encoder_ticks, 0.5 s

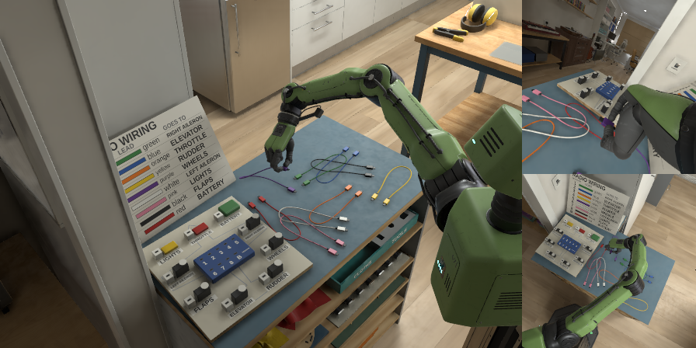R joints -43 110 61 74 79, 433 -506 999, -2 26 -97, 62 76 19, 2, tips 18 34 106, 18 59 108, 6 44 64, -10 42 57. Torso joints 676. Base. Camera 471 588 1941, 2 -75 -66, -100 1 -4
1561,3299,2739,2891,2952,2,18,34,106,18,59,108,6,44,64,-10,42,57,676,0,0,2048

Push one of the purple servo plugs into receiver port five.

1561,3299,2739,2890,2952,0,18,38,104,19,55,106,6,44,64,-10,42,57,676,-59,-2,2086
